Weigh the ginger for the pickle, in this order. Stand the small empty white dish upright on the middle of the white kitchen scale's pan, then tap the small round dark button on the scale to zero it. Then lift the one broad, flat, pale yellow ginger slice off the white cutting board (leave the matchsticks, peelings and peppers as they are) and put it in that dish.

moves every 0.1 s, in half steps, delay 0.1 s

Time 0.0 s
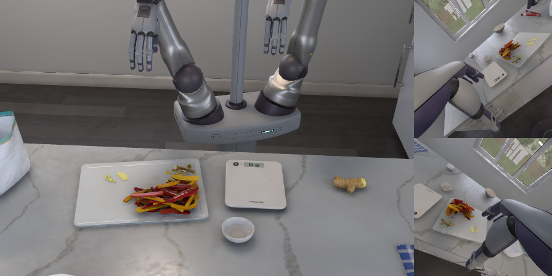C533 R464665608500600501486501401105t516488636i528615637m505616638r482616634 L555664640500600499515501599106t517512636i528385637m506384638r482384634

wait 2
Rr501490502
Rr504459498
Rr506431479
Rr505433459
Rr503460465
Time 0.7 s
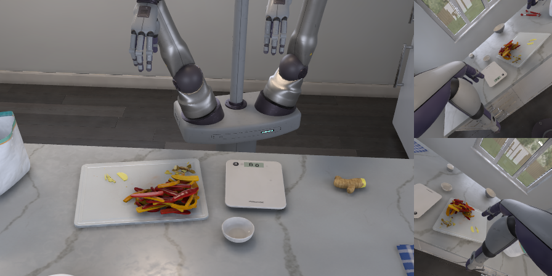C533 R464665607500600501486501401105t516488636i528615637m505616638r487559625 L555664640500600499515501599106t517512636i528385637m506384638r482384634

Rr501484475
Rr500495488
Rr500497492
R506504492t500506501i499494501m500494500
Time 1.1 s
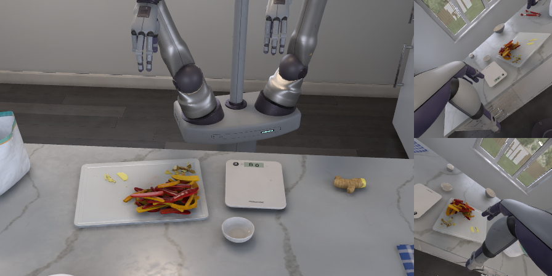C533 R464665607500600501486501401105t516488636i528615637m506616638r489532591 L555664640500600499515501599106t517512636i528385637m505384638r482384634

R514512482498502500500t500511501i499489501m500488500
R525522467496504501500t500512501i499488500m500488500
R537530454492506502500t500512500i499490499m500488500
R548536443491508504500t500512500i499490500m500488500
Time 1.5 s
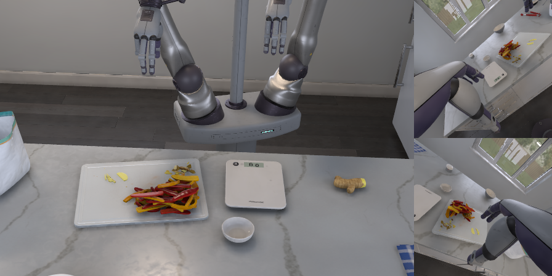C533 R469669602499600499484498401087t517499637i527603638m505604638r489531588 L555664640500600499515501599106t517512636i528385637m505384638r482384634

R553540436491508504500t500511500i499488500m500488500
R557546429490508502500t500512500i499488500m500488500
R557546429490510502500t500511500i499489500m500488500
R556544431490510502500t500510500i499488500m500488500
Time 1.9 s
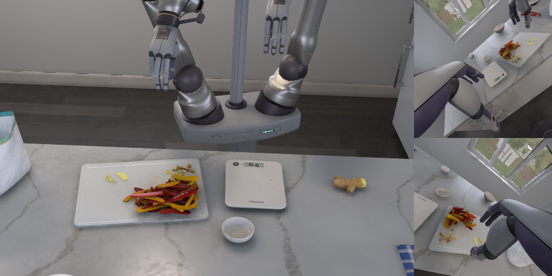C533 R480678587496600492478492403058t517514637i526588638m506589638r489531588 L555664640500600499515501599106t517512636i528385637m505384638r482384634

R558546431488508503500t500509500i499488500m500488500
R556546431488508503500t500509500i499494500m500495500
R558546431490510502500t500508500i499494500m500494500
R558546431490510502500t500504499i500495499m500496499r500500499
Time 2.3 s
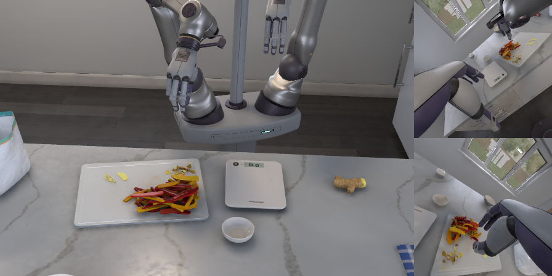C533 R493688572493599486471484405034t517525637i525576638m506577638r489531588 L555664640500600499515501599106t517512636i528385637m505384638r482384634

R557544429488508503500t501518495i499487497m500488496r500499496
R555544429488508503500t500502500i500498500m500499500r500500501
R558546431488508503500t501511498i500496499m500495499r500499498
R558546431491508504500t499493502i501506501m500505502r500501502
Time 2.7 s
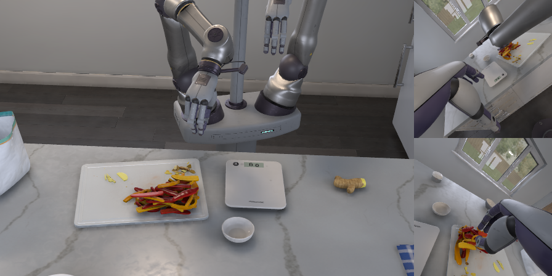C533 R505698556489597479465477409017t517535635i524568637m506569636r489530587 L555664640500600499515501599106t517512636i528385637m506384638r482384634

R556544431490508502500
R558546431488510503500
R556546431488510503500
R558548431489508505500
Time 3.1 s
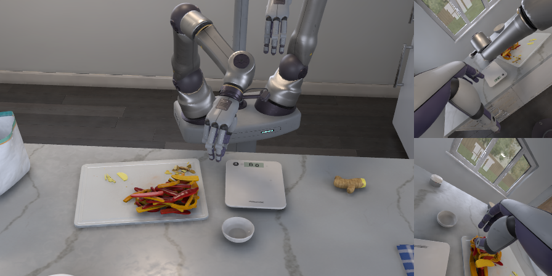C533 R518708541485595473460469414025t516531637i524573637m506573638r489531588 L555664640500600499515501599106t517512636i528385637m505384638r482384634

R556546431489508505500
R554542434490508502500
R550538441490508502500
R537530456492506502500
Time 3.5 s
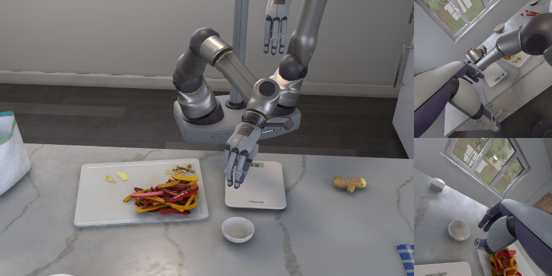C533 R530718526481593468455463419026t516530637i524573637m505573638r489531588 L555664640500600499515501599106t517512636i528385637m505384638r482384634

R526520469494504501500
R512510483
R506506492
hold
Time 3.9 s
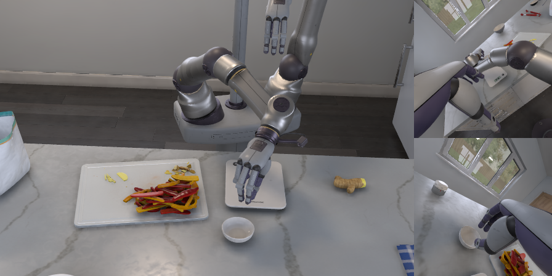C533 R534722520479592465453460421026t516530637i524573637m506573638r489531588 L555664640500600499515501599106t517512636i528385637m505384638r482384634

hold
R498500500
R500514498
R499530494
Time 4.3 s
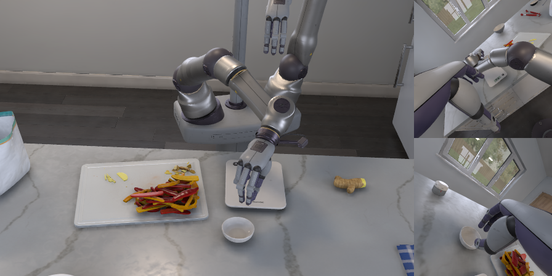C533 R534722519480591465454459421026t516530637i524573637m505573638r489531588 L555664640500600499515501599106t517512636i528385637m505384638r482384634

R496546493
R496554493
R496550493
R497542495
